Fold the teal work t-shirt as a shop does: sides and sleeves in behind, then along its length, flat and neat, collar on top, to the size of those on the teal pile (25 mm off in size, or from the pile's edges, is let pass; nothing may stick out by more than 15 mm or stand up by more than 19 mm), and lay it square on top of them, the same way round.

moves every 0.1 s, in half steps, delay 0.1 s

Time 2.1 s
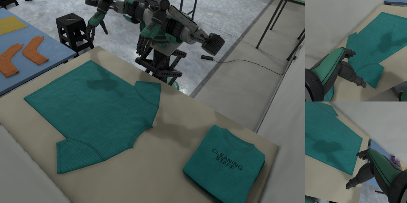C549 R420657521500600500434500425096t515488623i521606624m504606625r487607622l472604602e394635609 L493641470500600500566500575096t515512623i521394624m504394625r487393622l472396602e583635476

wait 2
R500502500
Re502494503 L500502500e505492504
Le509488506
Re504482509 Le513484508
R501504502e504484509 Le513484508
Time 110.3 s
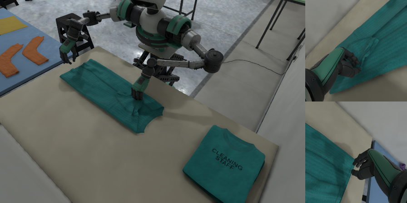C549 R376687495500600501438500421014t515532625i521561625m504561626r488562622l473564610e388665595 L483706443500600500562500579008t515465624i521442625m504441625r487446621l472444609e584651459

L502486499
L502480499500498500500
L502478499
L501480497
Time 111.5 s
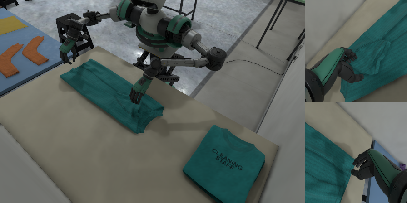C549 R376687494500600501438500421014t515532625i521561625m504561626r488562622l473564610e388665595 L485696430499600499572501570060t515491625i521415625m504416625r487417621l472414609e587648461

L508494444499522503500l500499500
L507498452498516501500
L504502459497514502500
L503504464498512501500
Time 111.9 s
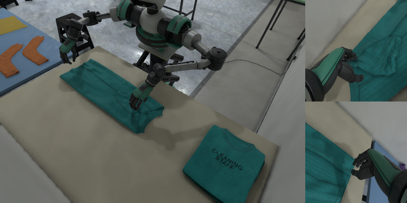C549 R376687494500600501438500421014t515532625i521561625m504561626r488562622l473564610e388665595 L486695419498600498580503559061t515492625i521415625m504415625r487415621l473412609e587648461

L503508469498510501500
L504510473498510501500
L503512476499510503500
L503512476499508503500
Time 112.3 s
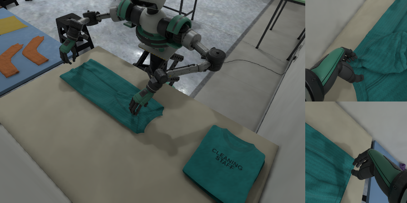C549 R376687494500600501438500421014t515532625i521561625m504561626r488562622l473564610e388665595 L487697411496600498586504551061t515492625i521415625m504415625r487415621l473412609e586649460

L503512479500506500500
L502514484500504500500
L501514487500504500500
L501510490500504500500
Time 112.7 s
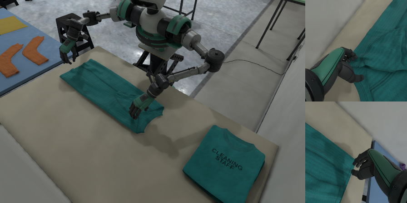C549 R376687494500600501438500421014t515532625i521561625m504561626r488562622l473564610e388665595 L487701407496600498588505547061t515492625i521415625m504415625r487415621l473412609e585650459

L501504494
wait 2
L500500500
hold
L501504502498500501500
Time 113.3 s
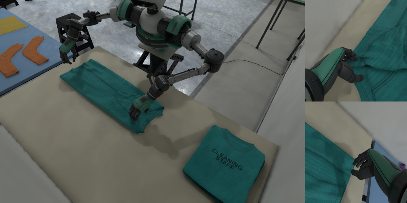C549 R376687494500600501438500421014t515532625i521561625m504561626r488562622l473564610e388665595 L487702406496600498589505546061t515492625i521415625m504415625r487415621l473412609e584650459

L501508502
L501512502
L499512503
L499510503
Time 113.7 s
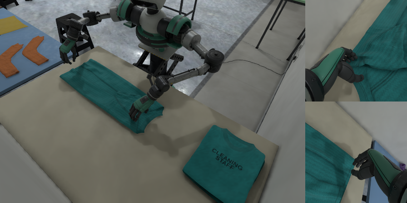C549 R376687494500600501438500421014t515532625i521561625m504561626r488562622l473564610e388665595 L488703406495600497589506546061t515492625i521415625m504415625r487415621l473412609e584651459

L500510500
L500510500
L500510500
L500510500
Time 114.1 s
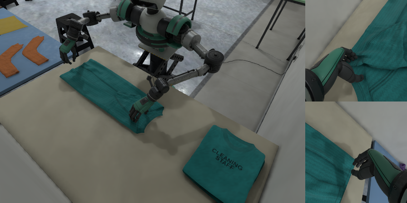C549 R376687494500600501438500421014t515532625i521561625m504561626r488562622l473564610e388665595 L487706406495600497589506546061t515492625i521415625m504415625r487415621l473412609e584651459

L501510502
L501508502
L500508500
L500500500
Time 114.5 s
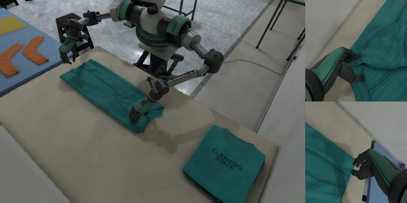C549 R376687494500600501438500421014t515532625i521561625m504561626r488562622l473564610e388665595 L487708406495600497589506546061t515492625i521415625m504415625r487415621l473412609e584652459

hold
hold
hold
hold
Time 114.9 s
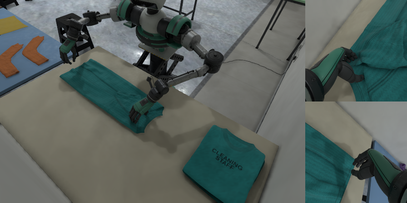C549 R376687495500600501438500421014t515532625i521561625m504561626r488562622l473564610e388665595 L487708406495600497589506546061t515492625i521415625m504415625r487415621l473412609e584652459

hold
hold
hold
Lt500499500
Lt500499499
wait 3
L500502500t500500501
hold
Lt500502500i500498500m500498499r500498500l500498500
L499502498502498499500t500503500
L498502497502494499500t500505500i500497500m500496500r500496500l500497499
L498502497499494498500t500505500
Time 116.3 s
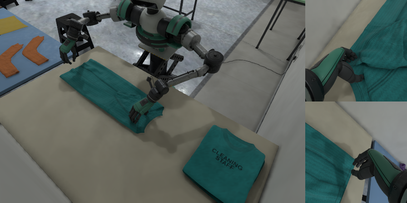C549 R376687495500600501438500421014t515532625i521561625m504561626r488562622l473564610e388665595 L487708406495600498588505547063t515492624i521414625m504414625r487414621l472410609e584652459

L498502497500496500500t500506500i500496500m500496501r500497500l500498499
L496500498500496500500t500505500i500496500m500496500r500498500l500498499
L496502498500496500500t500506500i500494500m500495500r500497500l500498499
L498502497500496500500t500505500i500497500m500495500l500498499
